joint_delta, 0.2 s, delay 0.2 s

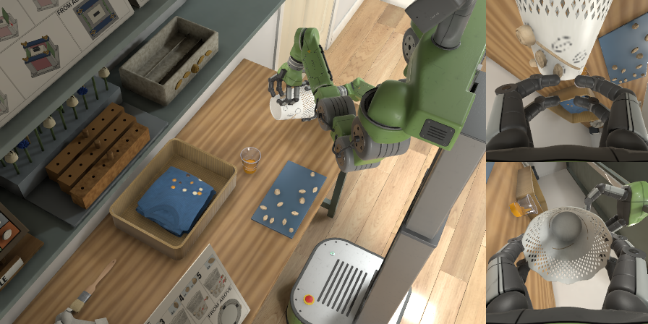R joints 50 -9 40 27 140 -135 -56, 437 -246 161, 57 81 14, 14 -26 96, 112, tips 18 -65 147, 18 63 147, -18 63 147, -18 -62 147. L joints -48 25 46 31 31 -135 62, 494 -142 231, 18 28 -94, -85 52 -1, 19, tips 18 18 131, 18 -17 130, -18 -18 130, -18 18 131. Torso joints 829. Base. Camera -22 1138 1606, 28 -55 -78, -87 -49 3

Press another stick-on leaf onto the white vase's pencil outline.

R499500500499504499500485t499530503i502462501m502460501r502538501 L500512495492501499500501t500500500i500499500m500500500r500500500 B500500500
